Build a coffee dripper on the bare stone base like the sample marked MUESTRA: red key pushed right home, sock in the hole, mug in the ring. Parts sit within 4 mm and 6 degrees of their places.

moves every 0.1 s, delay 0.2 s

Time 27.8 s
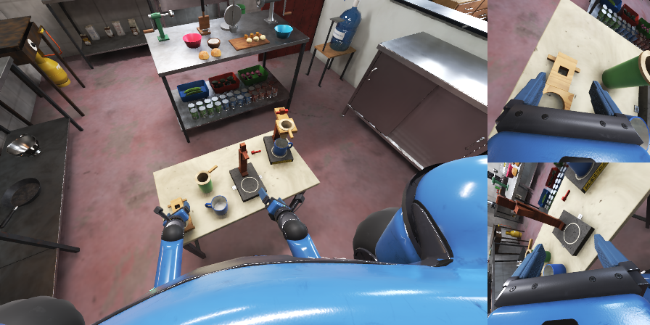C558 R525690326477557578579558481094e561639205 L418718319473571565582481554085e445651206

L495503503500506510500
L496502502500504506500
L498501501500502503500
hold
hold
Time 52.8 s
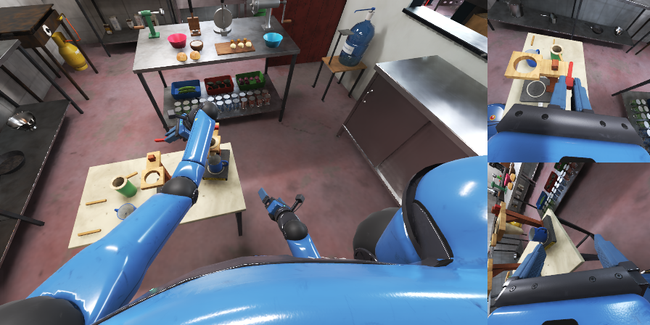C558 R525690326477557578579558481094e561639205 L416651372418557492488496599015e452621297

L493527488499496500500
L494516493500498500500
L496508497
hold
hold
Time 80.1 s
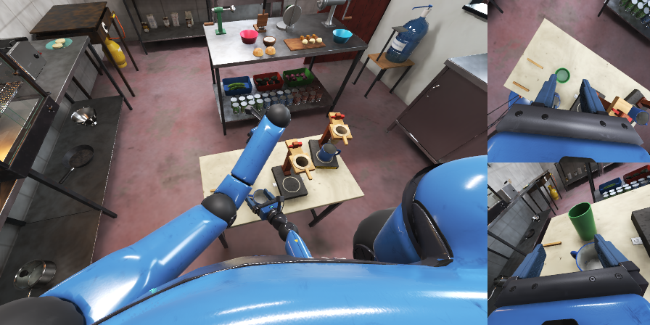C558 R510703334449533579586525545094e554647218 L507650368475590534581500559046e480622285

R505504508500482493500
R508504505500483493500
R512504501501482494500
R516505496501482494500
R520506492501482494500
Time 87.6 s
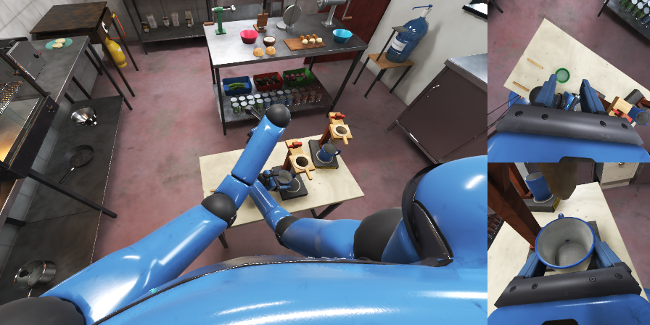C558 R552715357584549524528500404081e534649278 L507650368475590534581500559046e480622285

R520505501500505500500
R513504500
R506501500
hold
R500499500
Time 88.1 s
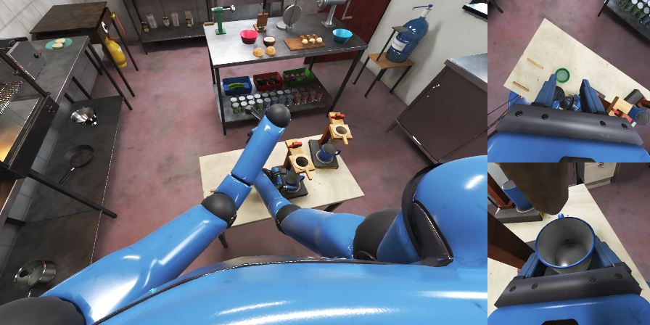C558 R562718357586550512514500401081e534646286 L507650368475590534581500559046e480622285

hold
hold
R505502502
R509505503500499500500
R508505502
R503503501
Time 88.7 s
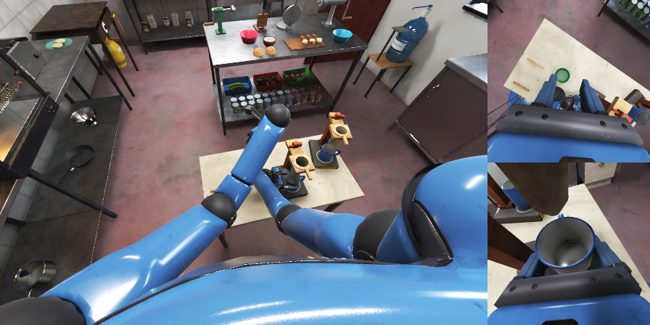C558 R562718358586550512514500401081e535646287 L507650368475590534581500559046e480622285

R500502500
R500502499
hold
hold
R500500500500500500514
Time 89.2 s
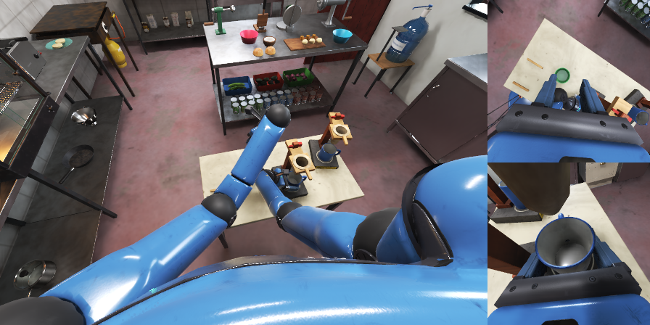C558 R565721358586550513515500401081e535646288 L507650368475590534581500559046e480622285

hold
hold
hold
hold
hold
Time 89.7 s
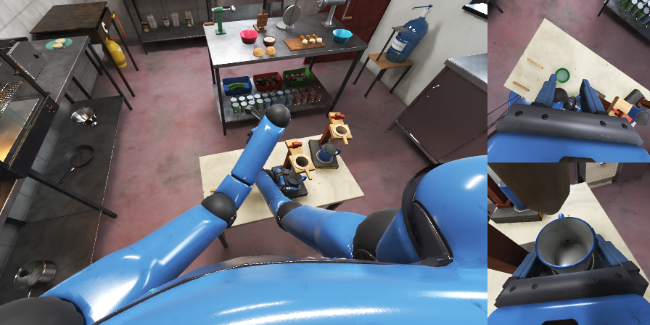C558 R565721359586550513515500401094e535645289 L507650368475590534581500559046e480622285

R492494499
R483488497
R475483496
R469480495
R464478493
R463479492
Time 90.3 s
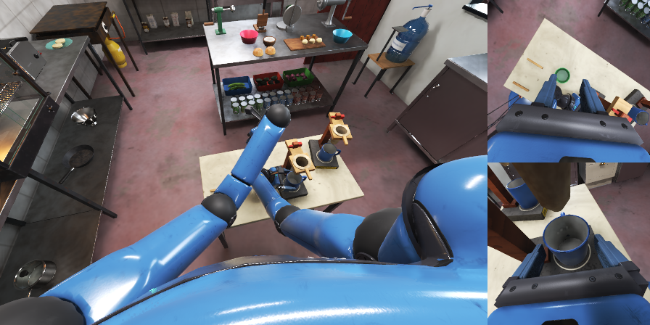C558 R556715357586550513515500401094e533646286 L507650368475590534581500559046e480622285

R467482493
R474486494
R483491496
R491495498
R496497499
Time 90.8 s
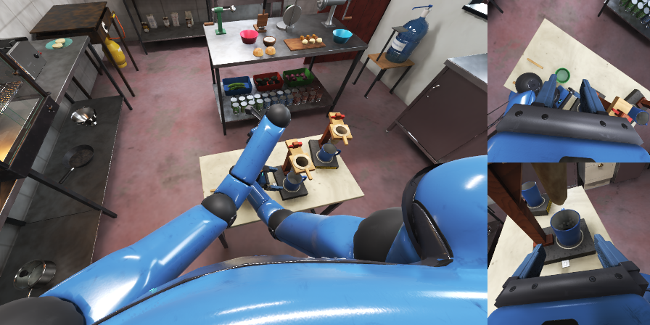C558 R540706354586550513515500401094e528647283 L507650368475590534581500559046e480622285

hold
hold
hold
hold
hold
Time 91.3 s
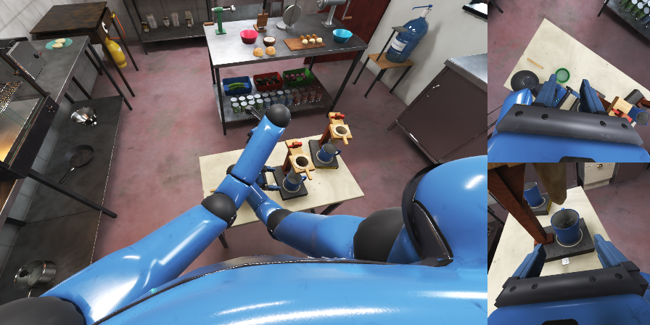C558 R538705353586550513515500401094e527646283 L507650368475590534581500559046e480622285

hold
hold
hold
hold
hold
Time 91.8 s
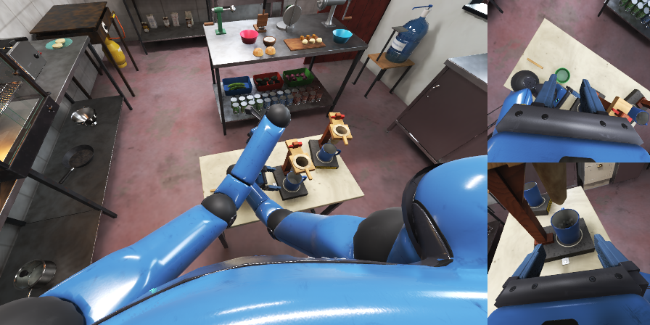C558 R538705353586550513515500401094e527646283 L507650368475590534581500559046e480622285

done
